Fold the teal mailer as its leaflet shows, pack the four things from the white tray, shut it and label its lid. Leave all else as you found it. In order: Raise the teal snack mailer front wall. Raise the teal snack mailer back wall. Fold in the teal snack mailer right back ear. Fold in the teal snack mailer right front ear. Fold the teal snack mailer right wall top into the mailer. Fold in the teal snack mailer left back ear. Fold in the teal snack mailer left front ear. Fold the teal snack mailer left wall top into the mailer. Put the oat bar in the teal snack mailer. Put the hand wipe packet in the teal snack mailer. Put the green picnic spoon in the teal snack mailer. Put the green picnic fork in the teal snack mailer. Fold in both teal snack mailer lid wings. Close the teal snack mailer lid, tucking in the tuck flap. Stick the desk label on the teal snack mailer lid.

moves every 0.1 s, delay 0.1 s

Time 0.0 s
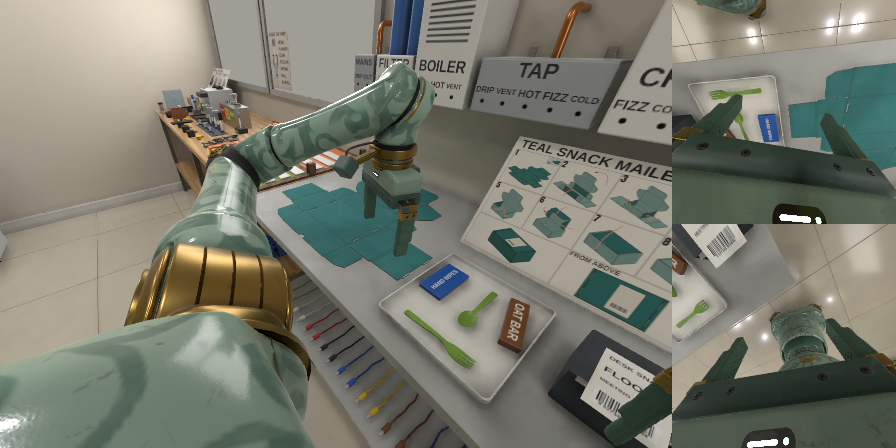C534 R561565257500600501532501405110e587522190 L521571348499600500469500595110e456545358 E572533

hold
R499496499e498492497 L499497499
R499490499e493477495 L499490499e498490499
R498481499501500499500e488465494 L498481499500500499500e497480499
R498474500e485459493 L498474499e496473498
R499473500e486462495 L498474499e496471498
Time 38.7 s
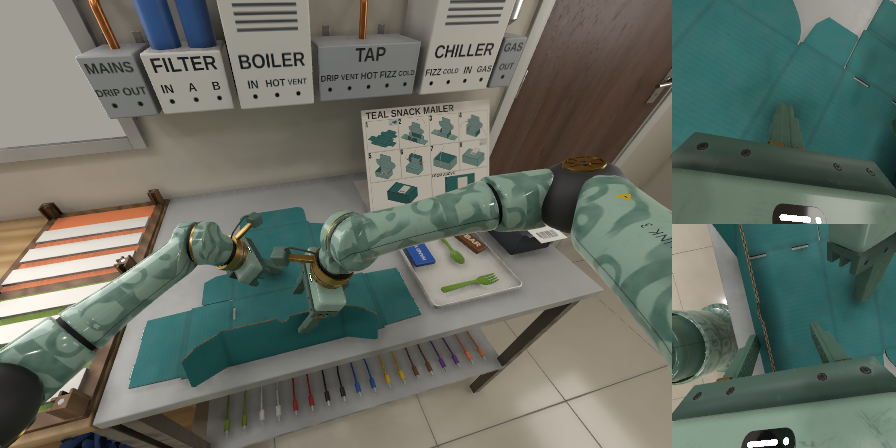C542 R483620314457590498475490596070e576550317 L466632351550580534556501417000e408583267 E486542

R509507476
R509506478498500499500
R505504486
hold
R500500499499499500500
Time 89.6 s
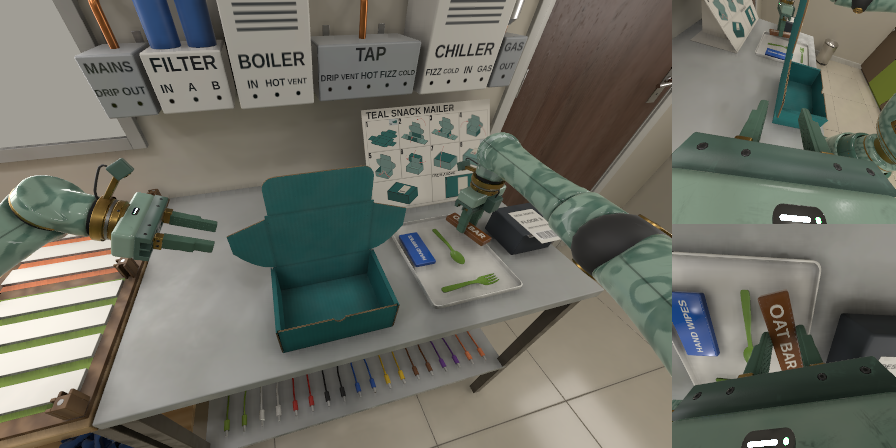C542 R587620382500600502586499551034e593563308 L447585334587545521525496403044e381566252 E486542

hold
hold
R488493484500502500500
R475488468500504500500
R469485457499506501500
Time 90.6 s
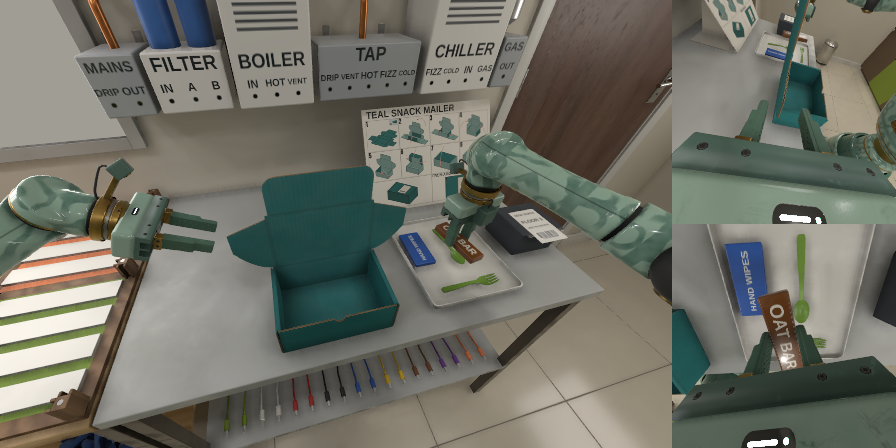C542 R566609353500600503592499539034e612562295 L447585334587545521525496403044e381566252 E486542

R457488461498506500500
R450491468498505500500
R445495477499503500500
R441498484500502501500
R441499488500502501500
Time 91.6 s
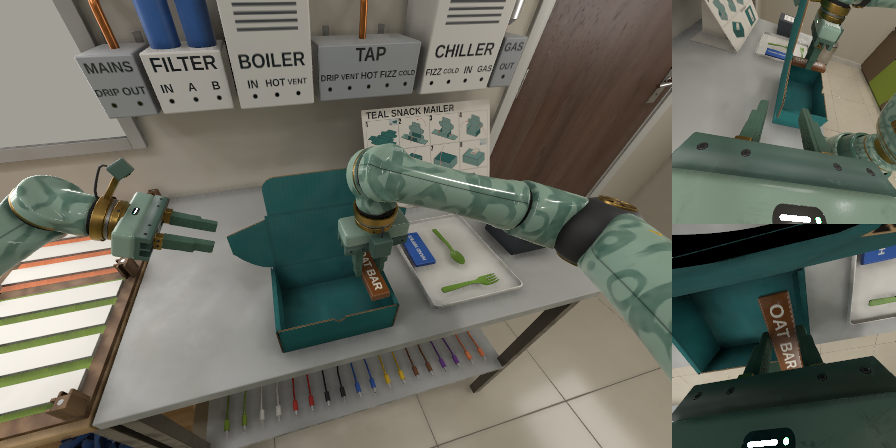C542 R509605330500600501596500527034e577561314 L447585334587545521525497403044e381566252 E486542

R446506491501502501500e451504506
R454515493e457511500
R471527496500501501500e472520494
R488537501e488527491
R498542503e497530489
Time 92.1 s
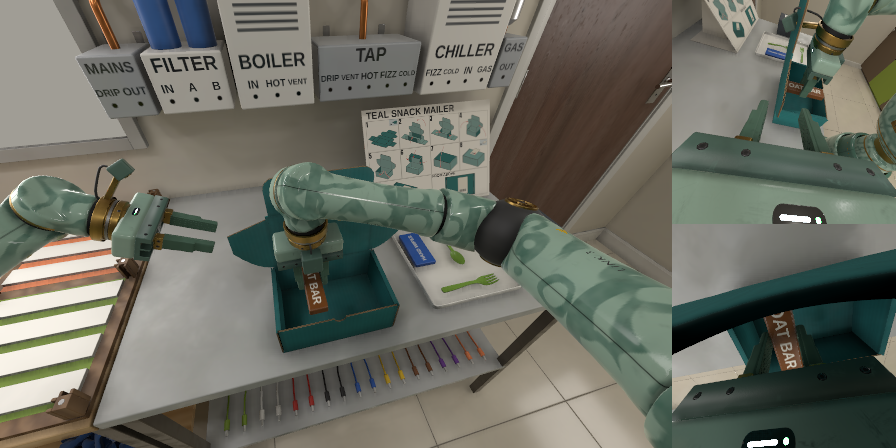C542 R487613327500600501597500525034e558568314 L447585334587545521525497403044e382566252 E486542

R501542504501500500500e499529488
R501533503
R501524501
R501513501
R501505500
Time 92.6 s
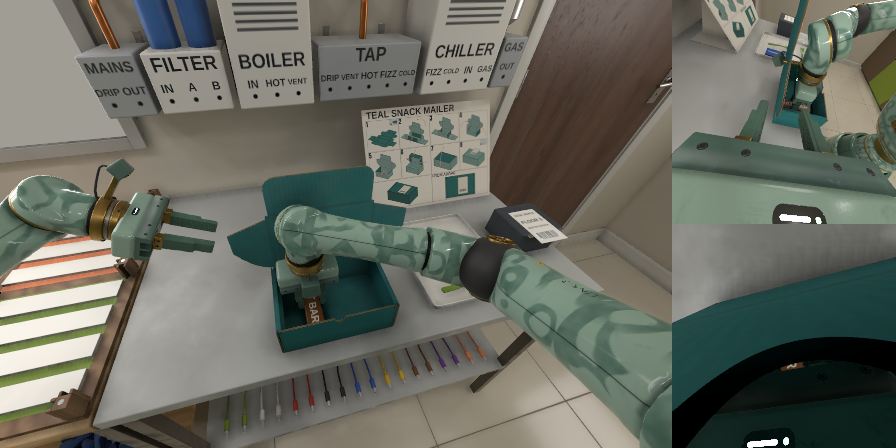C542 R486631328500600502597500524034e557578310 L447585334587545521525496403044e381566252 E486542

hold
hold
R501500499500500500513
R501494499
R501476498
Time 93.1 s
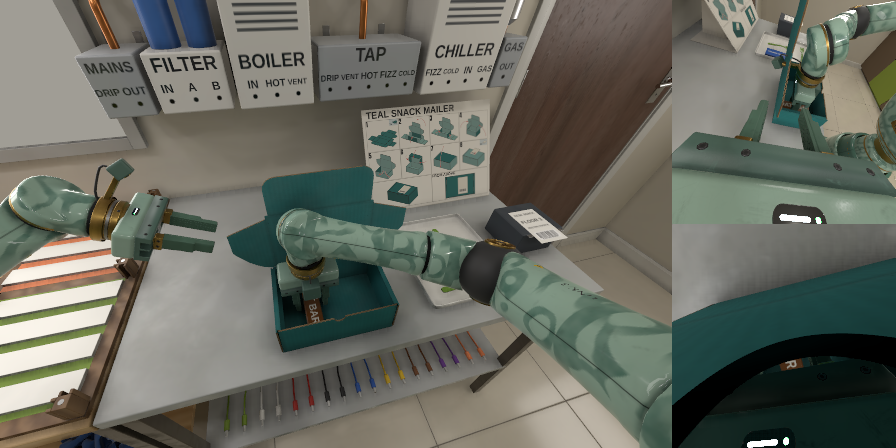C542 R486630328499600502597500524047e557577310 L447585334587545521525496403044e381566252 E486542

R501457496
R502447495
R507449496
R525462501
R544479507e541488501
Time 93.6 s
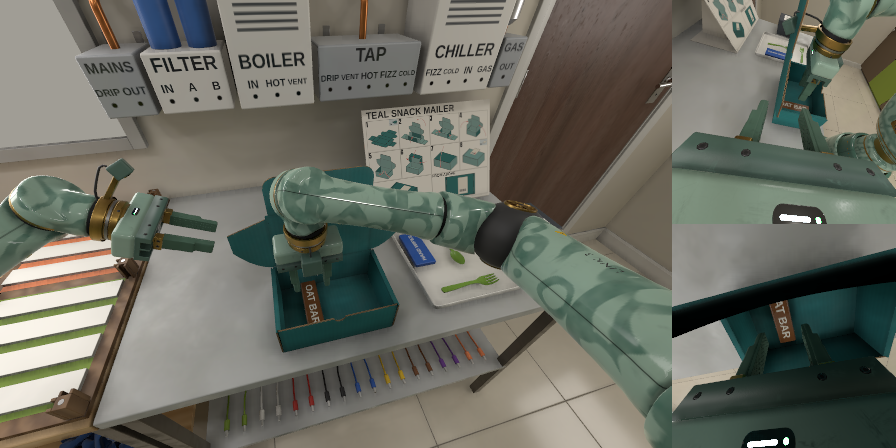C542 R491607327499600502597500525047e563562316 L447585334587545521525496403044e382566252 E486542

R557491511e551498494
R560498511499501500500e553501489
R561500511e553500485
R562501511e551499481
R562501512e548498478
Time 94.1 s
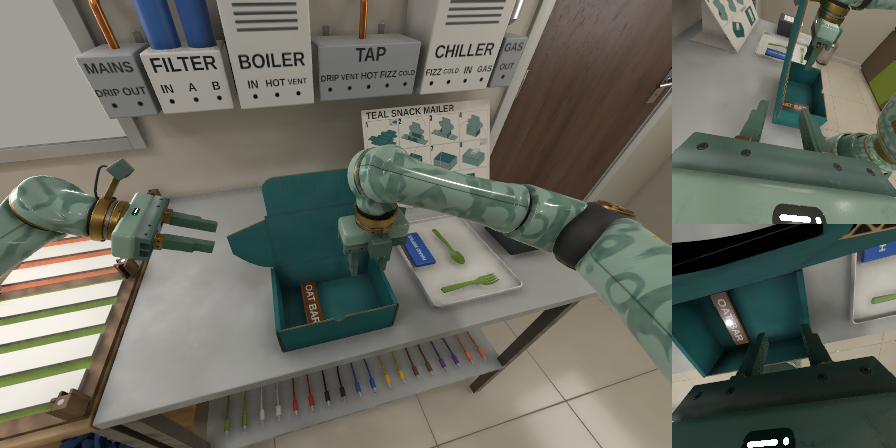C542 R522606333499600502597500524047e590562310 L447585334587545521525496403044e381566252 E486542

R563500512499501500500e546497476
R562500512e541496475
R561501513
R559502516
R552504521500501499500
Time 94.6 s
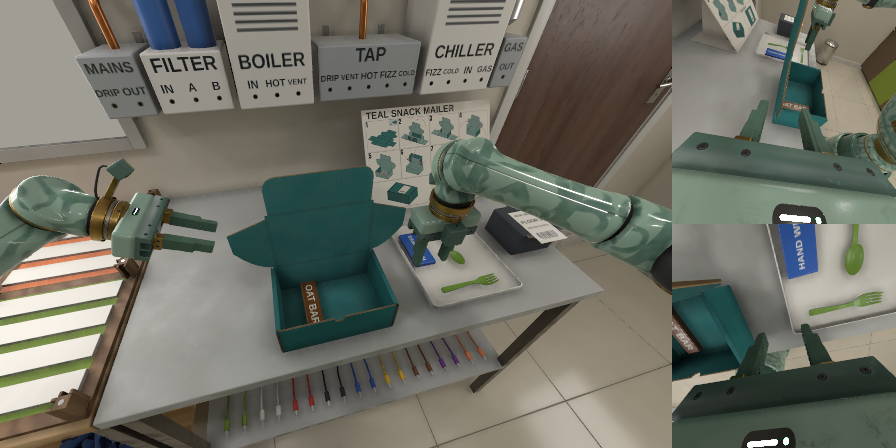C542 R554606341499600501597501523047e611560297 L447585334587545521525497403044e381566252 E486542

R528509534 L500500500
R502515546
R486517552
R483518549
R487522537
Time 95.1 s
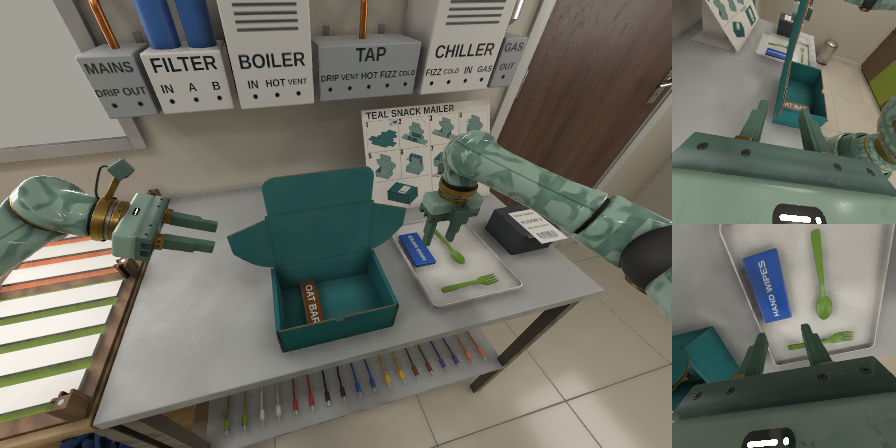C542 R557614363499600500597501522047e599564304 L447585334587545521525496403044e381566252 E486542

R491524524
R495517511
R497506503
hold
hold
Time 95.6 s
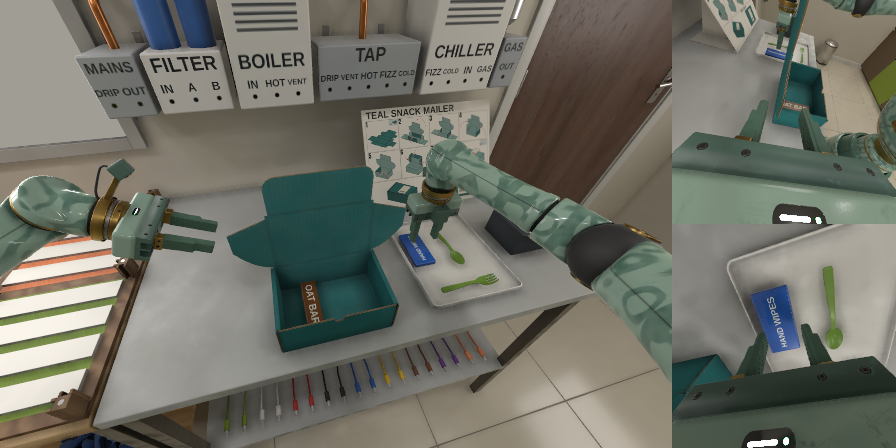C542 R555621370500600501598500522047e592568307 L447585334587545521525497403044e381566252 E486542

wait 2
R500499500
R499499501
hold
R500499500
hold
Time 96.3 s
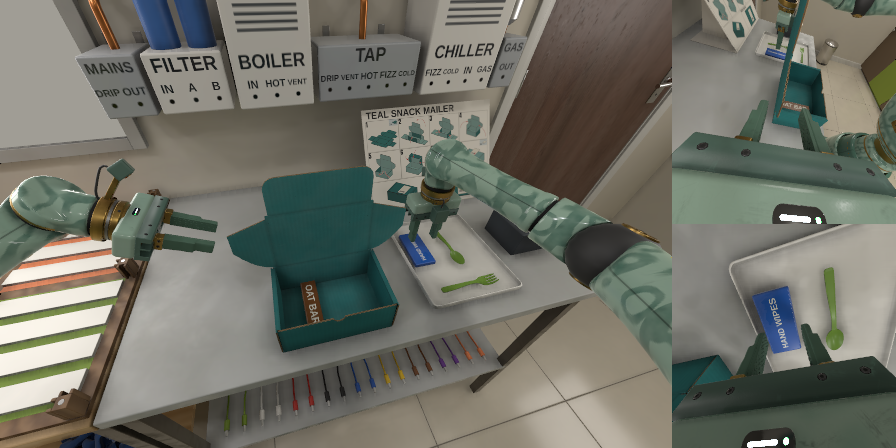C542 R554621370500600501598500522047e591568307 L447585334587545521525496403044e381566252 E486542

hold
R498503500501500500516
R497507500501499500500
R496510500500498500500
R497512501500498500500
R498516501
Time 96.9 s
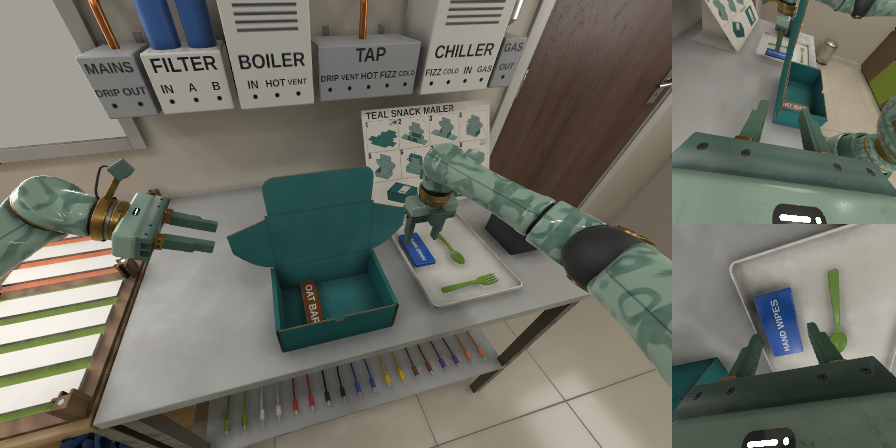C542 R553624371500600502597500524063e590569307 L447585334587545521525496403044e381566252 E486542

R499519500
R500518500
R501515500
R500509500
hold
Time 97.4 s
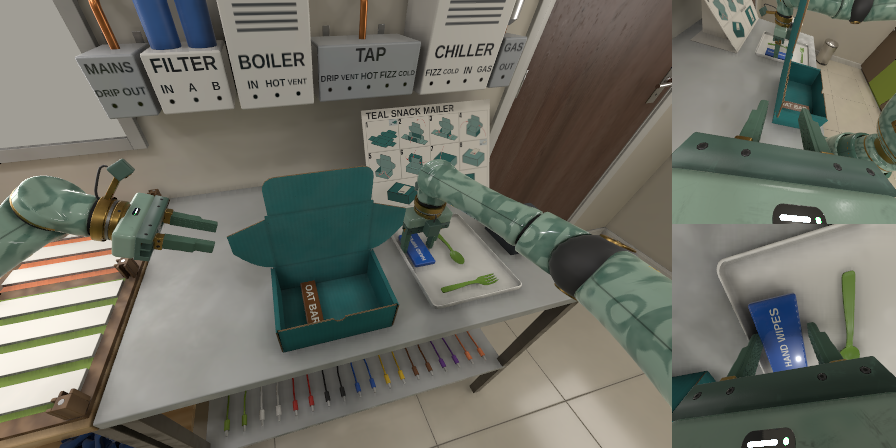C542 R553632371499600502597500524063e588573307 L447585334587545521525497403044e381566252 E486542

hold
hold
R500501499500500500486
R500499499
R500498499
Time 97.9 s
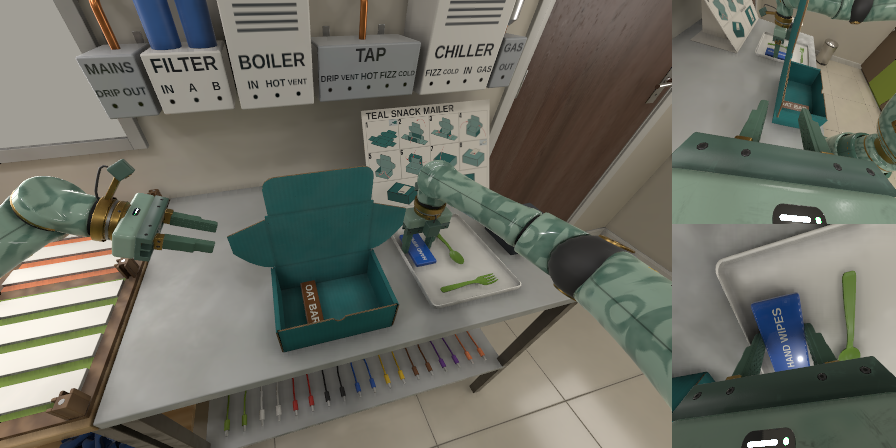C542 R553632371499600502597500524054e588573307 L447585334587545521525496403044e381566252 E486542

hold
R500497499500500499493
R500496500500500500504
R500489500
R501481500500500500500
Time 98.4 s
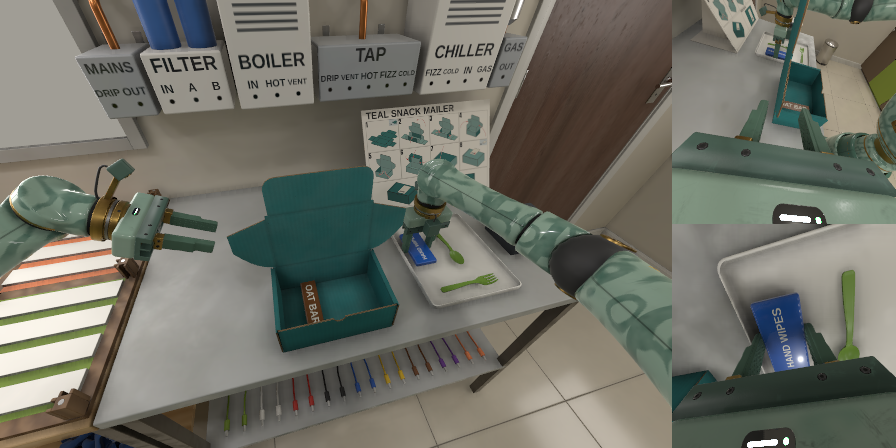C542 R553630371499600502597500524054e588572307 L447585334587545521525496403044e381566252 E486542

R502473499
R504471499
R503480500
R502493500
hold
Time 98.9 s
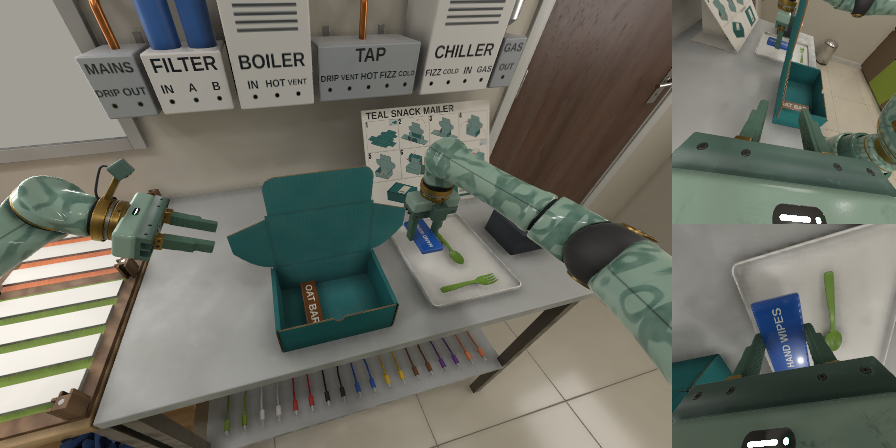C542 R554620371500600502597500524054e591567308 L447585334587545521525496403044e381566252 E486542

hold
R506489480
R512479459
R516475449
R515476448
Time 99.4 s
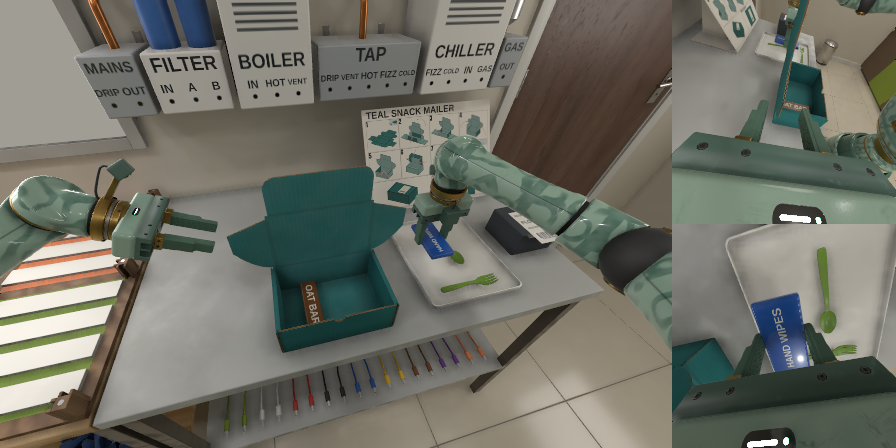C542 R558613358500600503597499524054e604564301 L446585334587545521525497403044e381566252 E486542

R506477450
R493480454
R472488467
R453495480e478505518
R444500487e467509525
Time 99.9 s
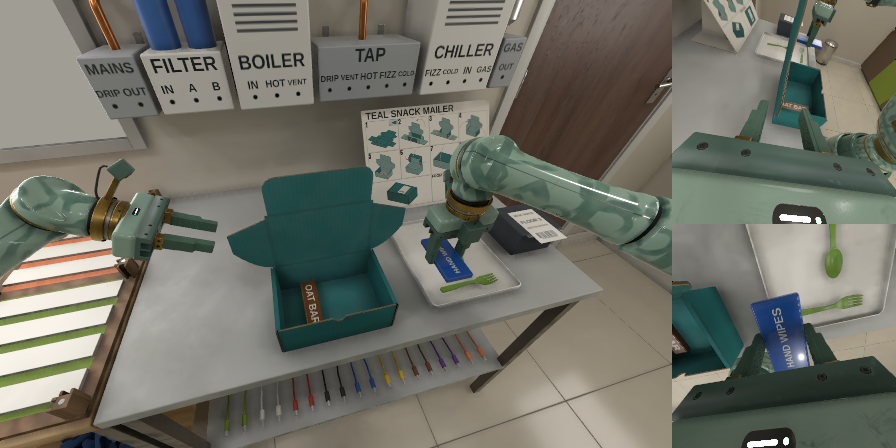C542 R549605339500600502597500524054e610560298 L447585334587545521525497403044e381566252 E486542

R443500488e463507526
R443499488e460504525
R443499488e458502523
R444499489e456502520
R446502489e455503517
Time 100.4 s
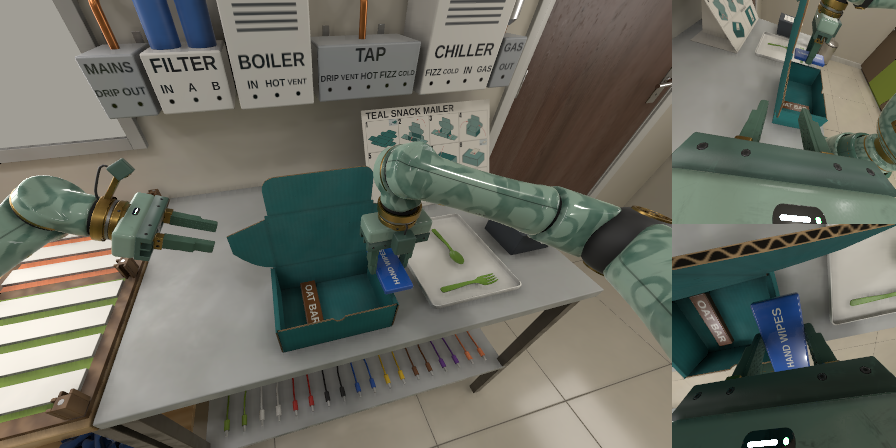C542 R519605332500600501597500524054e588562311 L447585334587545521525496403044e381566252 E486542

R457512492e463510509
R471525496e473519501
R485535500e485526494
R495540503e493529490
R500541503e497528488
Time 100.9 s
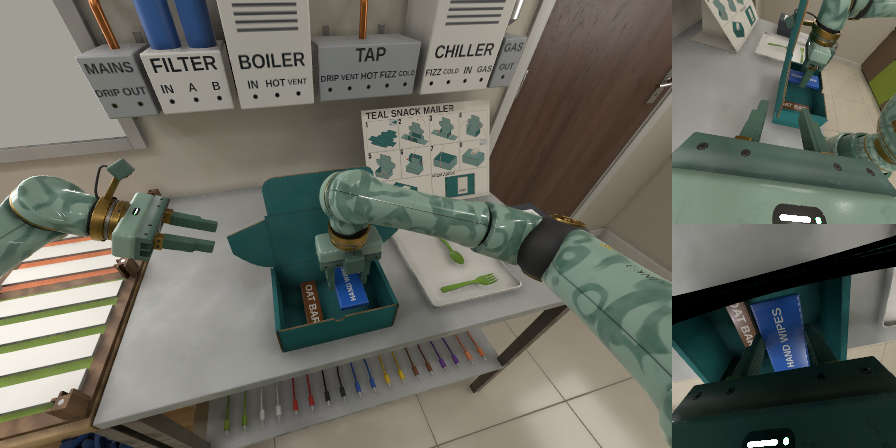C542 R505619331500600501597500524054e575572311 L447585334587545521525496403044e381566252 E486542

R501538503501500500500e498525488
R501529502
R502520501
R502510500
hold
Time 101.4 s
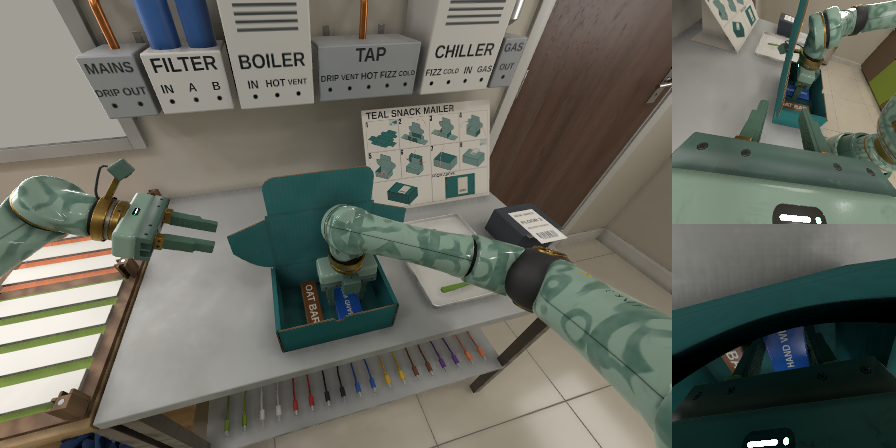C542 R505632332500600502597500524054e574580307 L447585334587545521525496403044e381566252 E486542

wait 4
R501500500
hold
hold
R501498499500500500512
R501493499
R500476498
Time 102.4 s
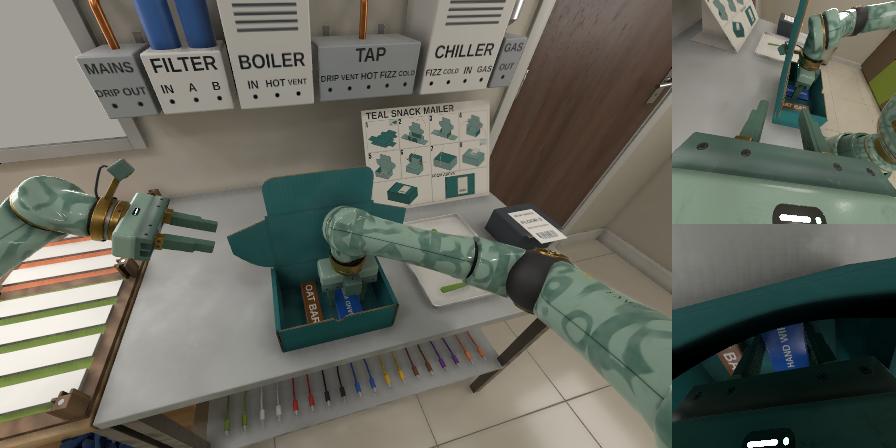C542 R505632331499600502597500524066e574579307 L447585334587545521525496403044e381566252 E486542

R500458496
R501448495
R505449496
R520461501
R538475505e532484496
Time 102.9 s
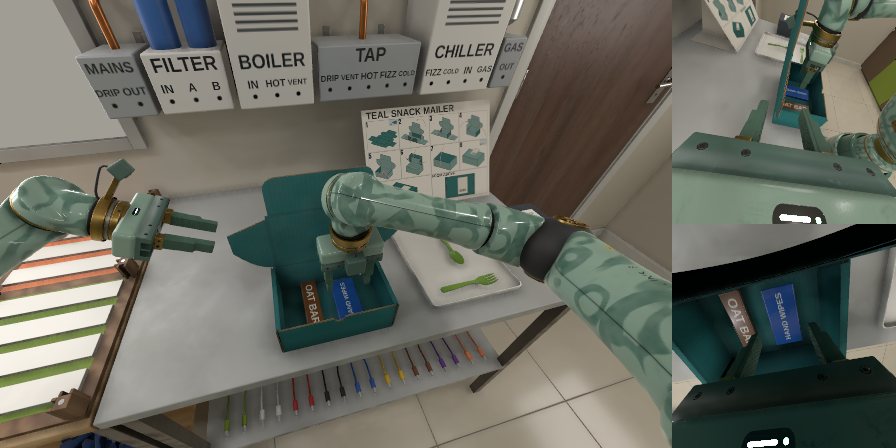C542 R507610330499600503597500525066e579564313 L447585334587545521525496403044e382566252 E486542

R552488509499499500500e542494487
R558496511e546498481
R559500511499499500500e545499478
R559501512499499500500
R559502515
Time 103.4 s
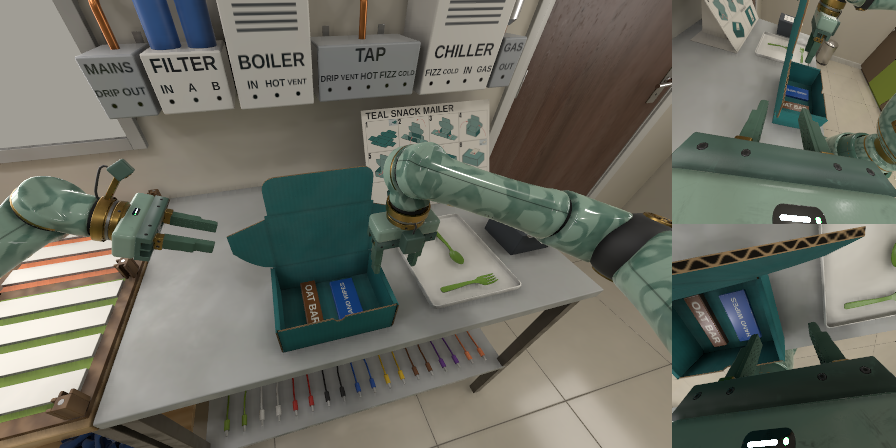C542 R535606336499600502597501526066e603562303 L447585334587545521525496403044e381566252 E486542

R556503519500499499500
R549506526500498499500
R542509534
R536512541501499500500
R532514544501499500500
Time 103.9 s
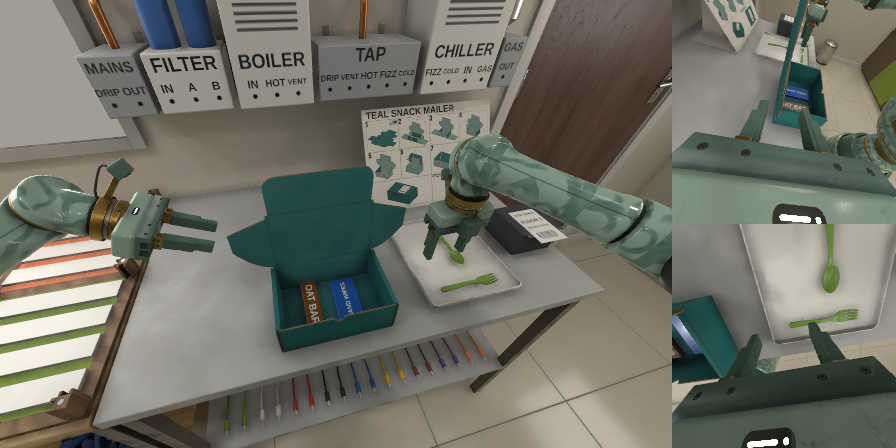C542 R561609350499600501596500528066e610562297 L447585334587545521525497403044e381566252 E486542

R529514544
R526514543501499499500
R520519533
R512523521
R506516509
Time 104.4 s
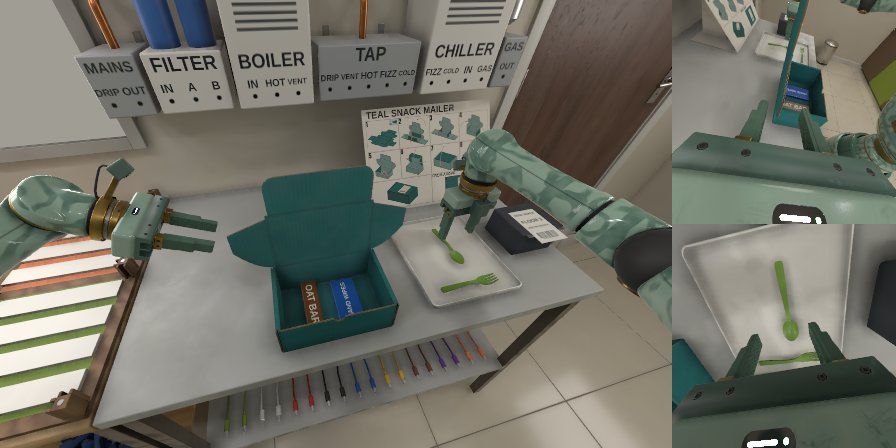C542 R575618370499600500595501530066e600566303 L447585334587545521525496403044e381566252 E486542

R501506503
hold
hold
hold
hold
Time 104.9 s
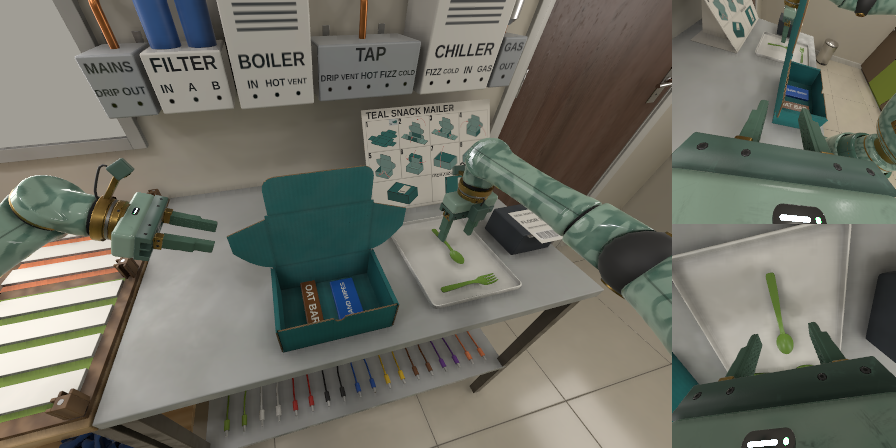C542 R575621372500600502595500530066e600567303 L447585334587545521525496403044e381566252 E486542

R499499499
R499498499
hold
R500499500
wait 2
R499502500500500500463
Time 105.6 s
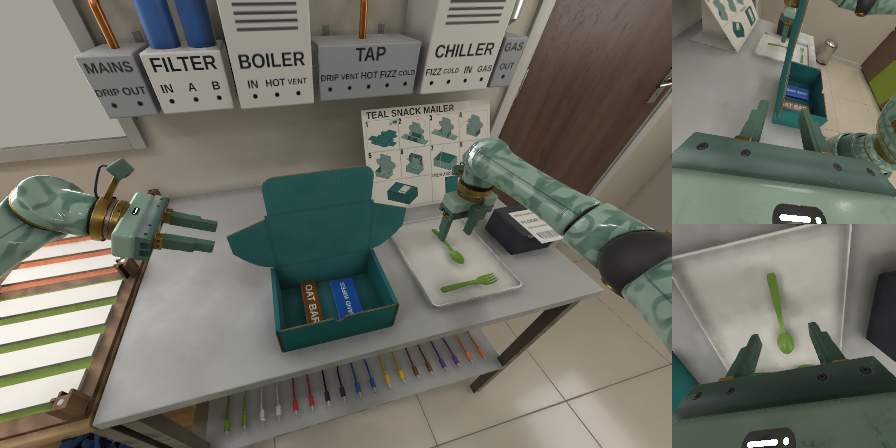C542 R575621372500600502595500530066e600567303 L447585334587545521525496403044e381566252 E486542

R499504501500501500500
R499506501500502500500
R499507501
R499510501500501500500
R499514501500501500500
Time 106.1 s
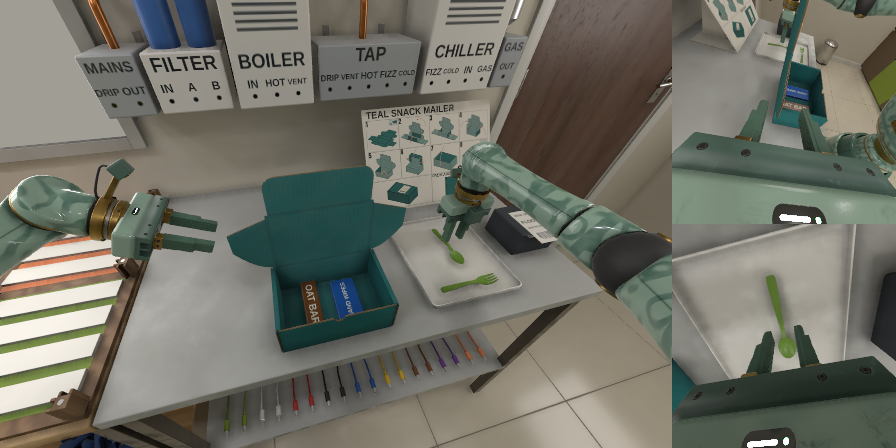C542 R575625373500600501596500528029e598568304 L447585334587545521525496403044e381566252 E486542

R499517500
R500517500
R500511499
hold
hold
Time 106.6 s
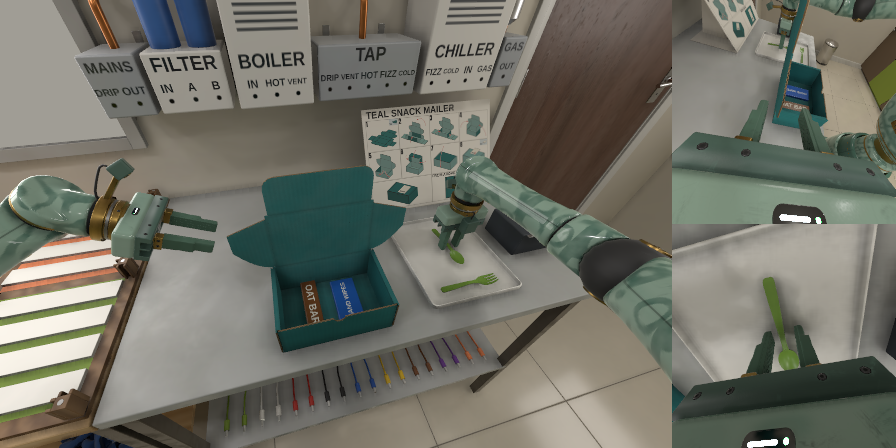C542 R574631373500600501596500527029e596571303 L447585334587545521525496403044e381566252 E486542

hold
R500499500500500500478
hold
hold
hold
hold
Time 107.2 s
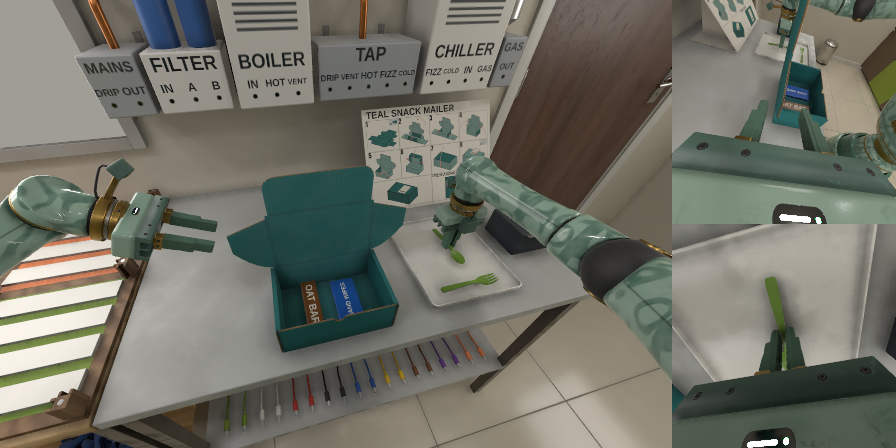C542 R574631373500600501596500527008e596571303 L447585334587545521525496403044e381566252 E486542

R500499500501500500497
R500496500
R501490499
R500483499
R500476499
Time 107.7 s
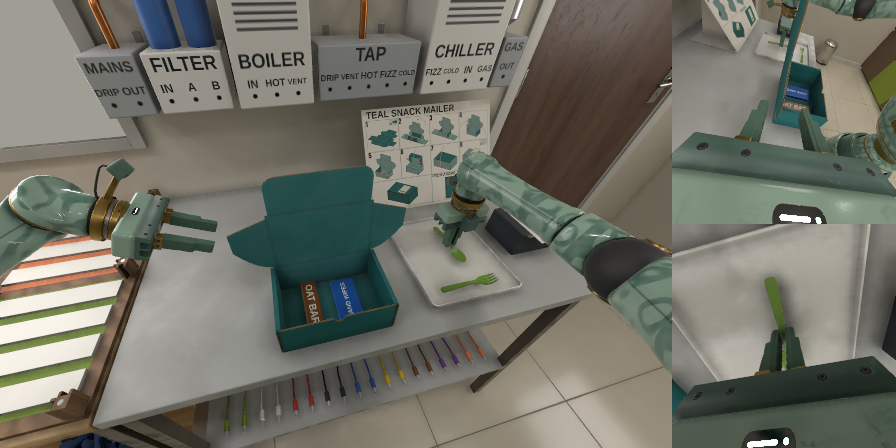C542 R574627373500600502596499527007e597570303 L447585334587545521525496403044e381566252 E486542

R500473499
R500481499
hold
hold
hold
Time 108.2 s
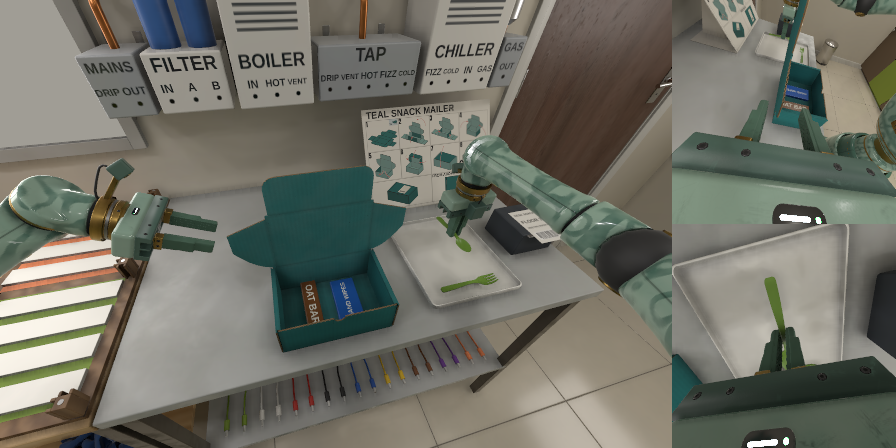C542 R574620373500600502596499527007e599567304 L447585334587545521525496403044e381566252 E486542

R491492485501486500500
R482485469502472499500
R480483461502466498500
R479484461502465498500
R478483462502465498500e516499486
